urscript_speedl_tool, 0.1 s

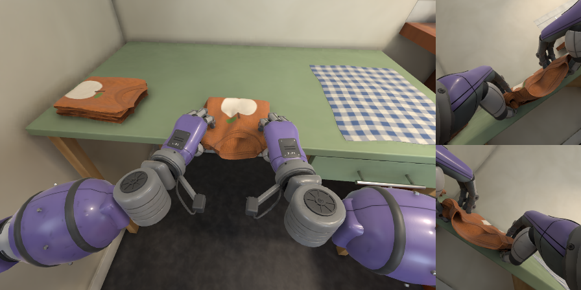R 110 326 340, -4 66 75, -4 -75 66, 30, tips 16 26 123, 21 70 125, 4 72 125, -13 69 122. L -26 327 353, 27 66 71, -23 76 -61, 32, tips 16 -25 124, 21 -70 125, 4 -73 125, -12 -70 122. Base. Head 6 46. Camera 1146, 0 72 70, 100 0 0

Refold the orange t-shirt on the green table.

speedl(in_tool([0.001, 0.013, -0.013, 0.00, 0.00, 0.00]), a=5) # right
rq_move(187) # right
set_thumb([0.000, 0.000, 0.000]) # right
set_index([0.000, -0.011, 0.001]) # right
set_middle([0.000, 0.000, 0.000]) # right
set_ring([0.000, 0.000, 0.000]) # right
speedl(in_tool([0.000, -0.006, -0.007, -0.05, 0.01, -0.02]), a=5) # left
rq_move(186) # left
set_thumb([0.000, 0.000, 0.000]) # left
set_index([0.000, 0.000, 0.000]) # left
set_middle([0.000, 0.000, 0.000]) # left
set_ring([0.000, 0.000, 0.000]) # left
set_base([0.000, 0.000, 0.00])
set_head([0.00, 0.00])
